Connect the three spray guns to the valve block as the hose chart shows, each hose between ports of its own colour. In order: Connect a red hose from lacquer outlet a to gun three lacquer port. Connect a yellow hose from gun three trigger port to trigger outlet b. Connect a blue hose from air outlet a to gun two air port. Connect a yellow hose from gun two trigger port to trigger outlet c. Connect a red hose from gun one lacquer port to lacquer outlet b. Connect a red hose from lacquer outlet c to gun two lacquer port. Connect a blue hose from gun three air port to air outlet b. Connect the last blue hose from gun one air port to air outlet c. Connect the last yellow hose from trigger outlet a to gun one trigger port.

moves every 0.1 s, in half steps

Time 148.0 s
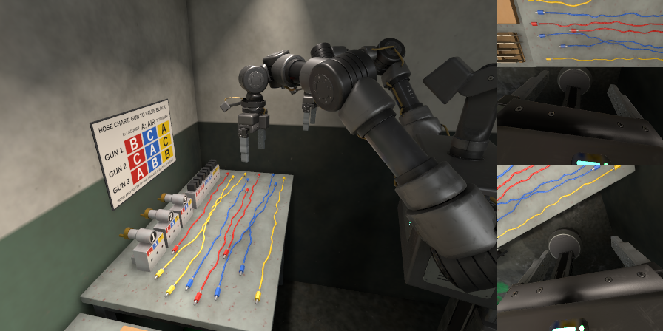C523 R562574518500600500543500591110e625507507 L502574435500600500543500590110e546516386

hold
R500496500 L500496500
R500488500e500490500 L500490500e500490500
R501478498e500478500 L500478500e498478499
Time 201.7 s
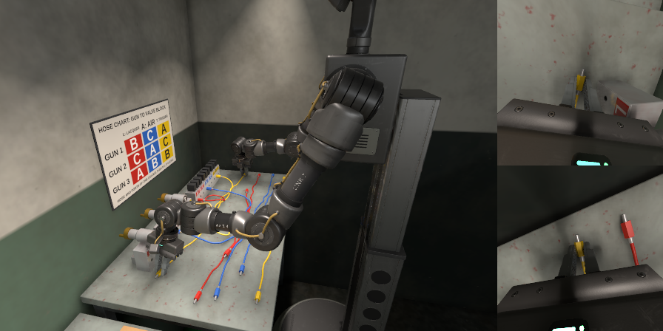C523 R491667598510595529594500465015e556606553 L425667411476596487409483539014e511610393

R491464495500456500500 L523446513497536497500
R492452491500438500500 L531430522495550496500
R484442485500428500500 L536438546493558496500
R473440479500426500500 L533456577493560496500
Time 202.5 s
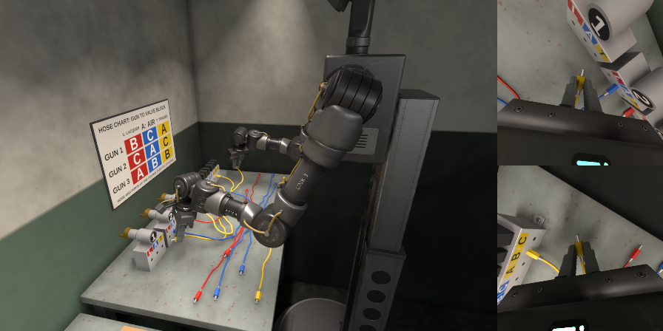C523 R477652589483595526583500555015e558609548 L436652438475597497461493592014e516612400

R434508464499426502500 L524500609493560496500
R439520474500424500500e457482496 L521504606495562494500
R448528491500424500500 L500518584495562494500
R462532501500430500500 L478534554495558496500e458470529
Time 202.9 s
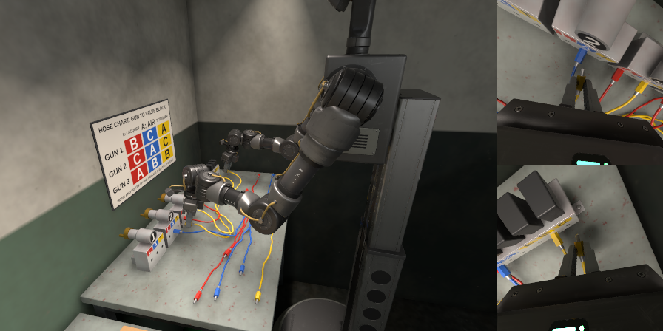C523 R464656584473595514543499590015e550606547 L439654458478597503504498600014e512609411

R478528504498452501500 L471538527497538497500e457472512
R489518501500478500500 L479528508499516498500
R496506501500494500500 L492516500500504500500
R502500501
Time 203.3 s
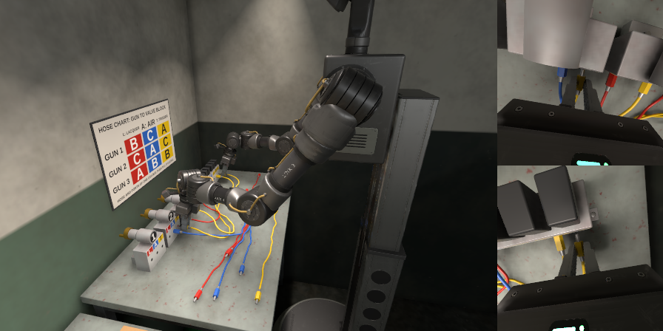C523 R460660584470595507522500598015e546603550 L434660462480598504522500598014e506604412

hold
hold
hold
R494502500 L494500500
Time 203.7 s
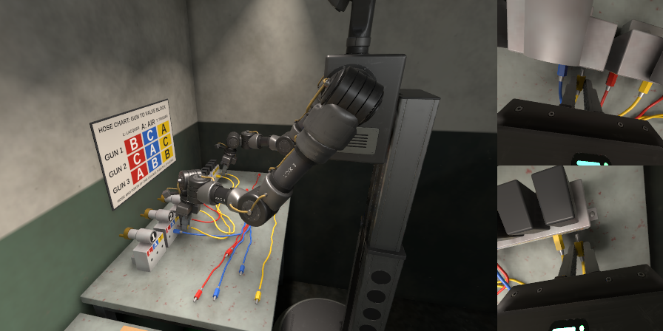C523 R461660584470595507522500598015e546603550 L435660462480598504521500598014e506605412

R489502501500498500500 L489500501
R482500503 L484498504
R480500504 L480500504
R475498505 L477498506
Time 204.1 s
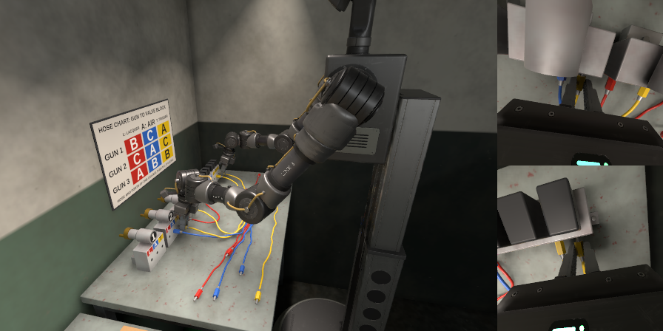C523 R459660585471595506521500598015e544600551 L432660462480598504521500598014e503603413

R471500506 L471502506
R467500505 L469502505
R465500506 L467500507
R469500505 L467500507
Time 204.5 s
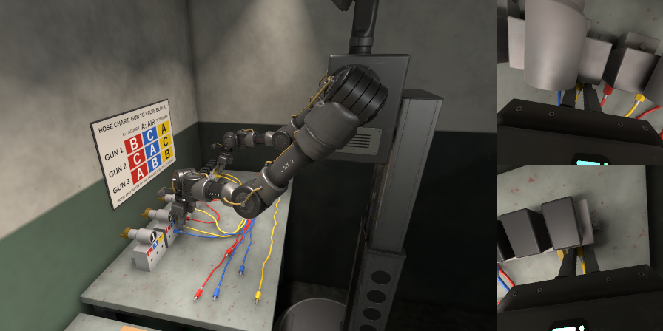C523 R456660585472596506521500598015e540597553 L430660463481598504521500598014e500600415

L475502505
R482500503 L485502502
R492500500 L496502499
R498500499 L502502499
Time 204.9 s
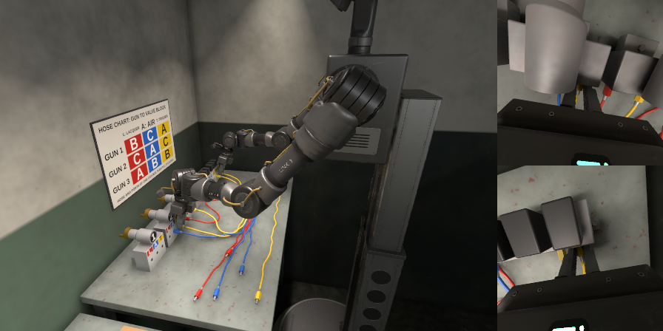C523 R456660585472596506521500598015e541598552 L430660463481598504521500598013e501601414

R502500499 L507502496
R502500499
R504500499 L507502498
hold
